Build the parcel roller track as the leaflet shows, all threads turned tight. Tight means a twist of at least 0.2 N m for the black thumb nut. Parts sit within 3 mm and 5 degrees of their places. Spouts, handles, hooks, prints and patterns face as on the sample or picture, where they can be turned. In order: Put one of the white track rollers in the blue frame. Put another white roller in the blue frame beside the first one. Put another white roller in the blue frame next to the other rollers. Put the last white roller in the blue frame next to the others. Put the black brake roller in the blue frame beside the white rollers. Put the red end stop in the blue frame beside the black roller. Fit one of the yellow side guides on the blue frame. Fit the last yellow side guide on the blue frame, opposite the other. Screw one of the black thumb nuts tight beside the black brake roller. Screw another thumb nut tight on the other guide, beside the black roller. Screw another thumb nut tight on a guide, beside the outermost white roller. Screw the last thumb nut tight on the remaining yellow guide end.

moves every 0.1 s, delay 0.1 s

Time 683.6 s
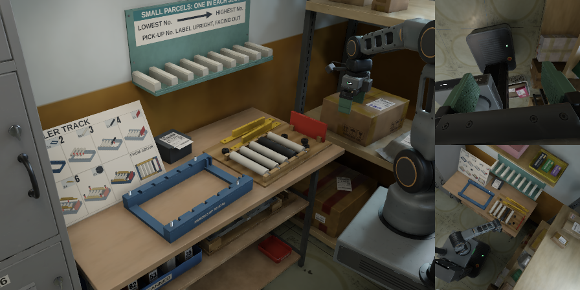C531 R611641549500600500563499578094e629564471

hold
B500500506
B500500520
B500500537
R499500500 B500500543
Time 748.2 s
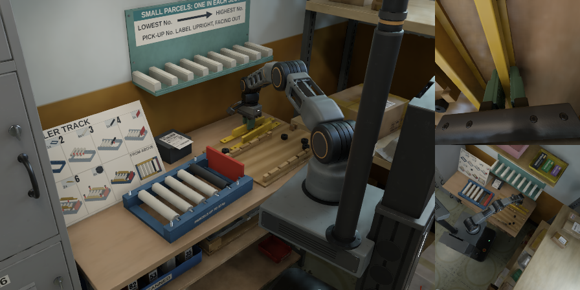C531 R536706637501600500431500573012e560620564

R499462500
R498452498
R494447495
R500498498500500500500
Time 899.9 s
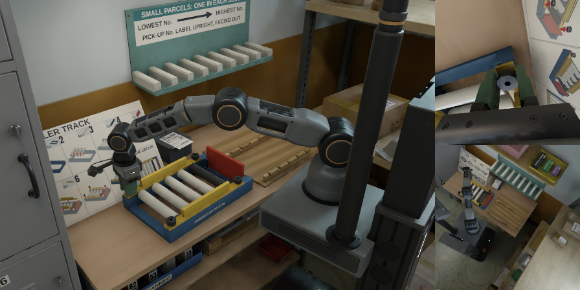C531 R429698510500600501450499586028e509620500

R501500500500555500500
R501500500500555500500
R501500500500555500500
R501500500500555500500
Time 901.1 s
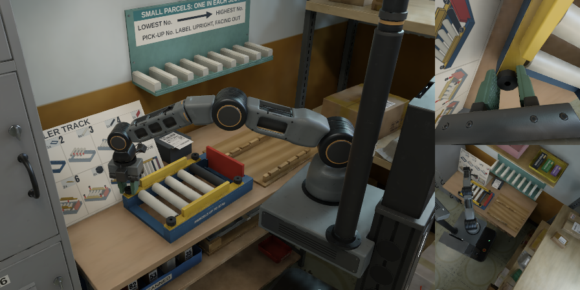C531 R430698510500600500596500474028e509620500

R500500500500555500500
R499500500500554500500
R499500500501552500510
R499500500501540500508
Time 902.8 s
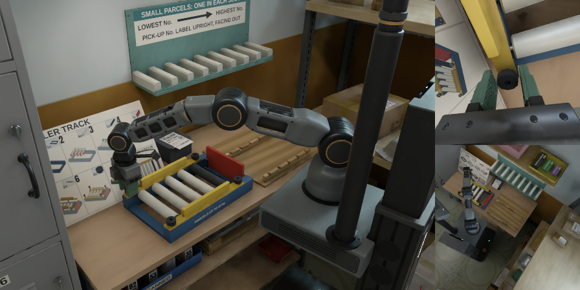C531 R430698510500600500572500431036e509620500

R501499501500445500500
R500500500500445500500
R500500500500445500500
R500500500500445500500
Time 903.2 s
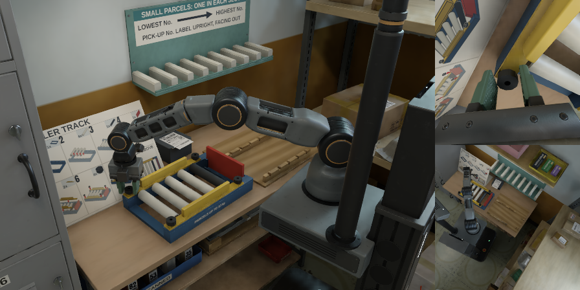C531 R430698510500600500600500502036e509620500

R500500500500444500500
R500500500500444500500
R500500500500445500500
R500499500500445500500
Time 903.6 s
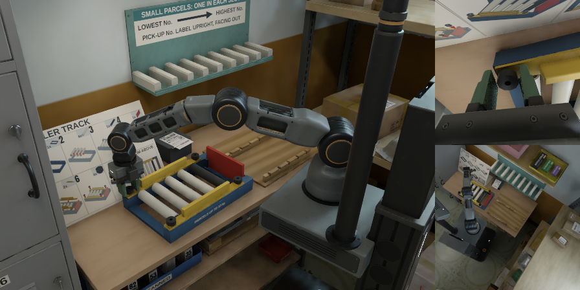C531 R430698510500600500568500573036e509620500

R500499500500445500500
R500500500500445500500
R500500500500445500500
R500500501500445500500
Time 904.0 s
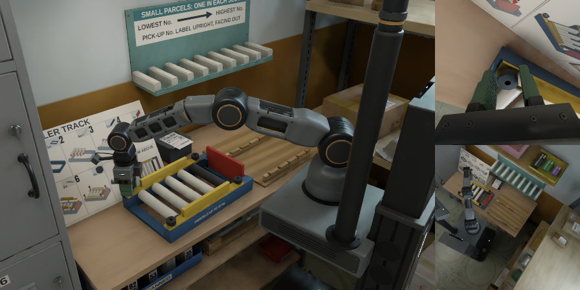C531 R429698510500600500495500600036e509620500

R500500501500444500500
R501500500500445500500
R501500500500445500500
R500500500500447500493
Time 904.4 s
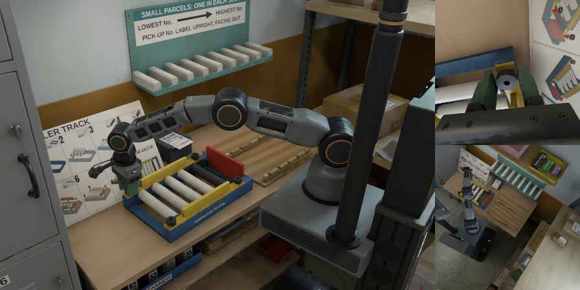C531 R430698510500600500425500567036e509620500

R500500500500460500500
R500500500500475500500
R500499500500488500500
R500500500500496500493
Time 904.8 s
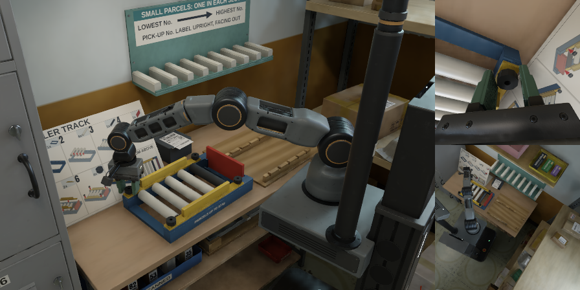C531 R430698510500600500401500514032e509620500

R500500500500500500493
hold
R500500500500500500493
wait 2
R500500500500523500500
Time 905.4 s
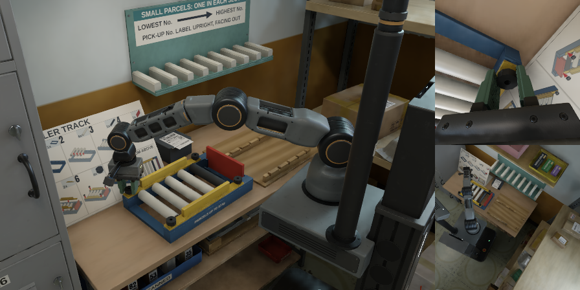C531 R430697510500600500401500511028e509620500

R500500500500545500500
R500500500500554500500
R500500500500555500500
R500500500500555500500
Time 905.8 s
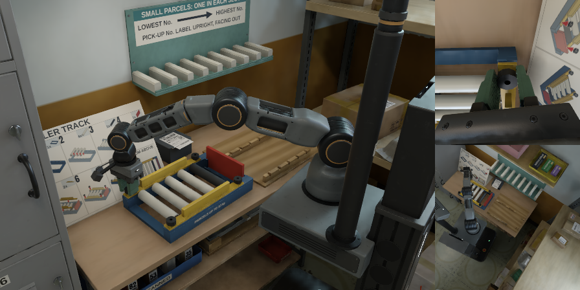C531 R430697510500600500424500565028e509620500

R500500500501555500500
R500500500501556500500
R500500500500556500500
R500500500500555500500
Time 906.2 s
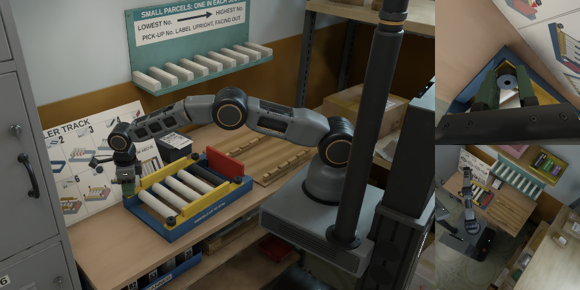C531 R430698510500600500494500600028e509619500

R500500500500555500500
R500500500500555500500
R500500500500555500500
R500500500500556500500
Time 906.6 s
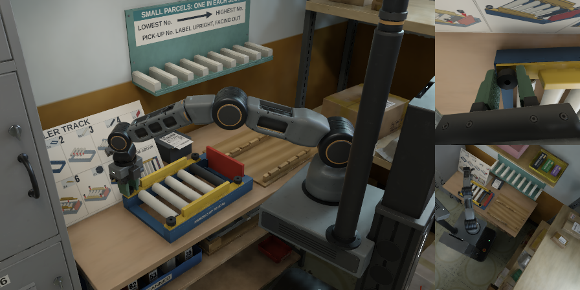C531 R430698510499600500567500575028e509619500

R500500500500556500500
R500500500500555500500
R500500500500555500500
R500500500500555500500
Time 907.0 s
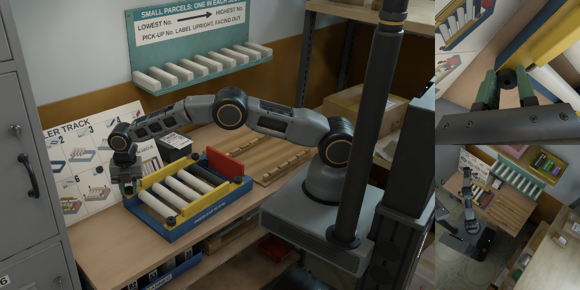C531 R430698510499600500600501504028e509619500

R500500500500555500500
R500500500500555500500
R500500500500556500500
R500500500500556500500
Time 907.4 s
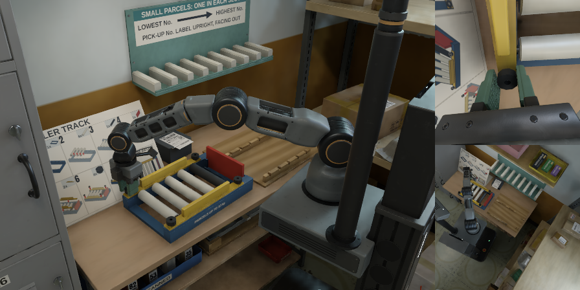C531 R430698510500600501573501432028e509619500

R500500500500553500510
R500500500500540500508
R500500500500525500500
R500500500500512500500
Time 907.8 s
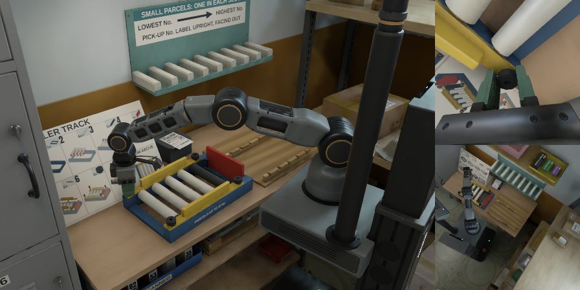C531 R430698510500600501516501401028e509620500

hold
hold
hold
hold
R500500500500478500500
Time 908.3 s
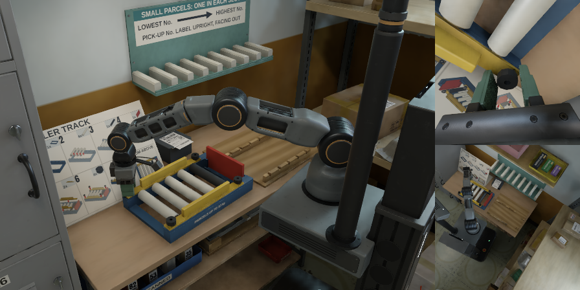C531 R430698510500600501509501400036e509620500

R500500500500456500500
R500500500500446500500
R500500501500445500500
R500500501500445500500
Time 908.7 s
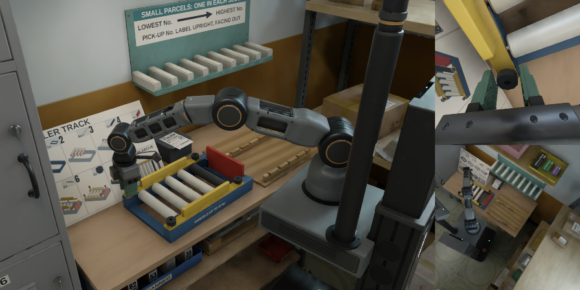C531 R430698510500600501563501423036e509620500

R500500500500445500500
R500500500500446500500
R500499500500446500500
R501499500500446500500
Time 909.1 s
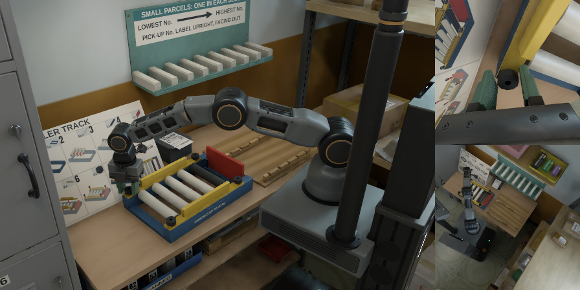C531 R429698510499600501600501491036e509620500

R501500500500445500500
R500500500500445499500
R500500500500445499500
R500500500500445500500
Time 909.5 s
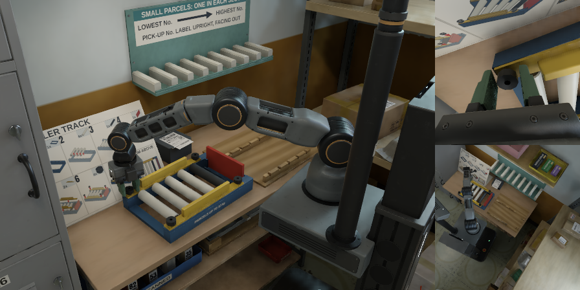C531 R430698510500600501577500564036e509620500

R500500500500445500500
R500500500500446500500
R500500500500446500500
R500500500500445500500
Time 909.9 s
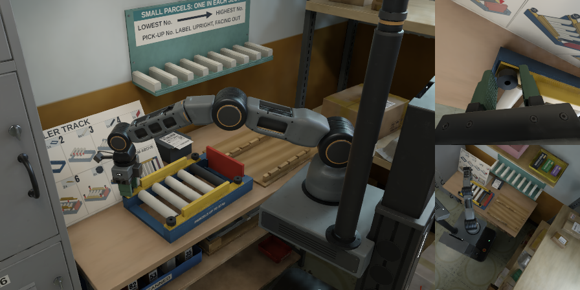C531 R430698510500600500509500600036e509620500

R500499500500445500500
R500500500500445500500
R500500500500446500500
R500500500500446500500
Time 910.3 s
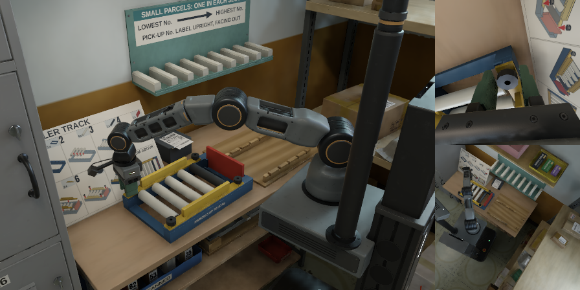C531 R430698510500600500435499576036e509620500

R500500500500448500493
R500500500500460500500
R500500501500475500500
R500500501500488500500
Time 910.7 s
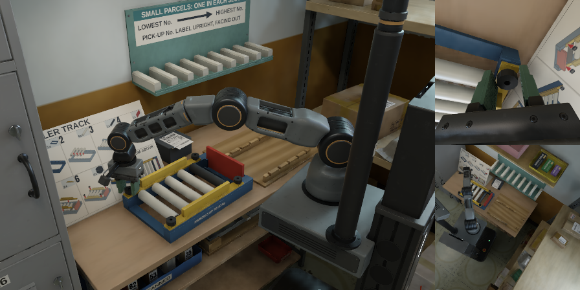C531 R430698510500600500403500522034e509620500

R500500500500496500493
R500500500
R500500500500501500493
hold
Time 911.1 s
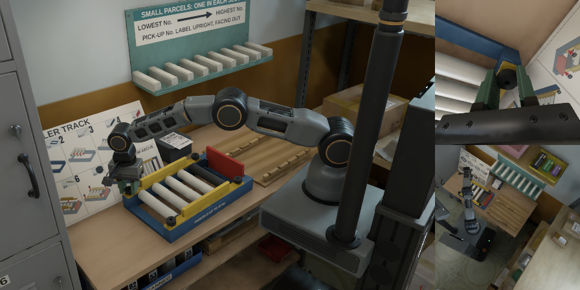C531 R430698510500600500401500516028e509620500

hold
R500500500500523500500
R500500500500546500500
R500500500500556500500
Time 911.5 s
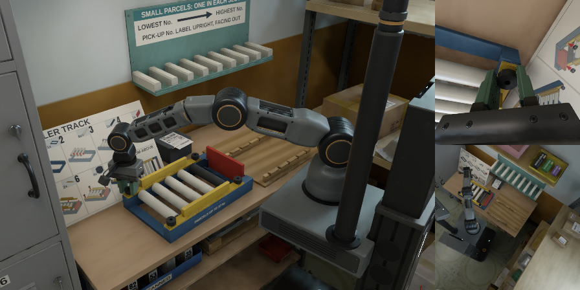C531 R430698510500600500407500537028e509620500

R500500500500557500500
R500500500500558500500
R500500500500558500500
R500500500500557500500
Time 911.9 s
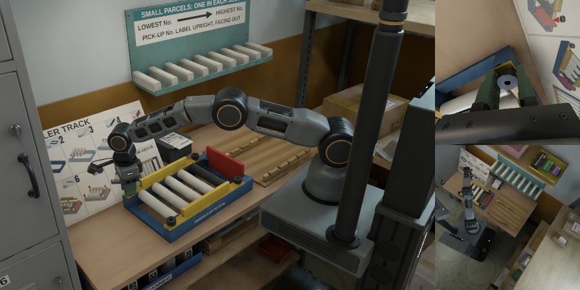C531 R430698510500600500464500593028e509620500

R500500500500557500500
R500500500500558500500
R500500500500558500500
R500500500500557500500
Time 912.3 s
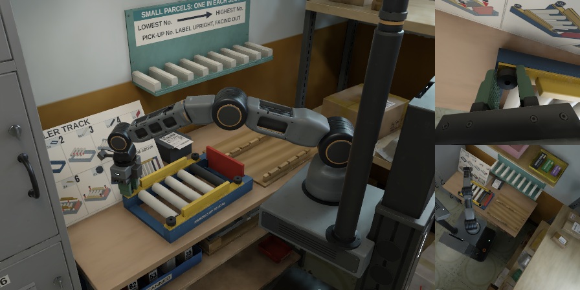C531 R430698510500600500544500590028e509620500

R500500500500557500500
R500500500500558500500
R500500500500558500500
R500500500500558500500
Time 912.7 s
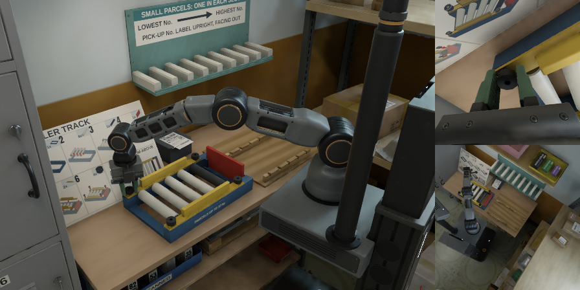C531 R430698510499600500596500529028e509620500

R500500500500557500500
R500500500500550500500
R500500501500540500500
R500500500500530500500
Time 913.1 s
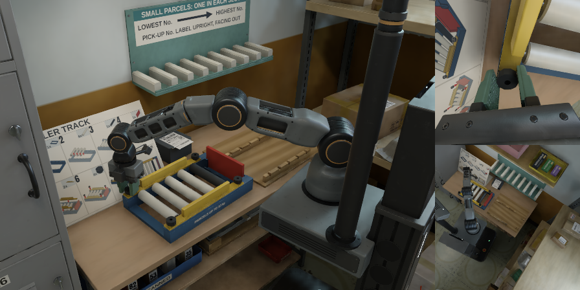C531 R430698510500600501590500457029e509620500

R500500500500523500500
R500500499500514500500
R500500500
hold
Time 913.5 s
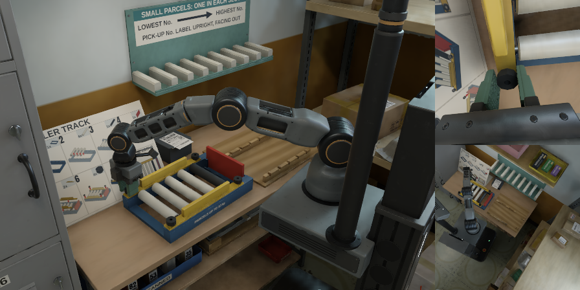C531 R430698510500600501576501435029e509620500

hold
R500500500500501500510
R500500500500501500509
hold
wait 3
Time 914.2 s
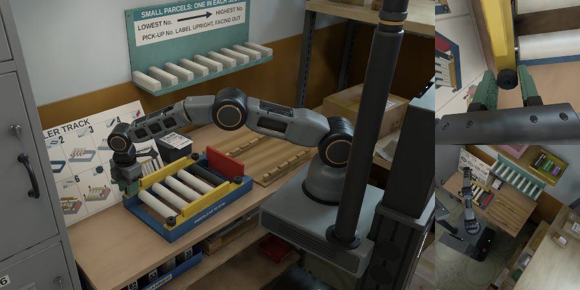C531 R430698510500600501576501435038e509620500

hold
hold
R500492501
R500482500
R501468500
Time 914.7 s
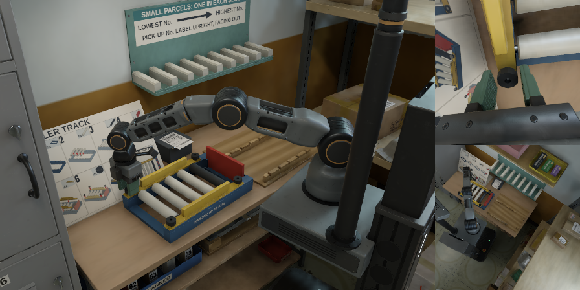C531 R430696510500600501576500434037e509619500

R503458499
R508452499
R514453499
R515459499
